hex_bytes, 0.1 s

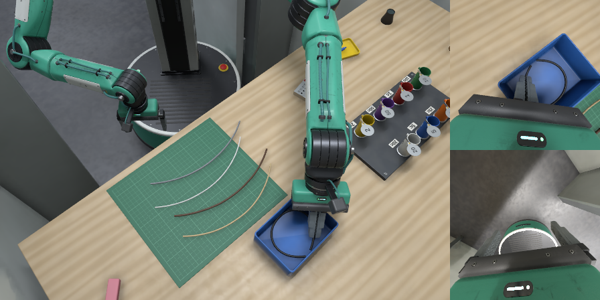R -266 997 631, 0 100 0, -100 0 -4, 110. L 186 798 234, 1 86 -51, -100 5 8, 2. Camera 1668, -1 88 48, 100 1 0

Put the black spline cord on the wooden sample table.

8007FF8008008008000008127FF7DE800800800FF0
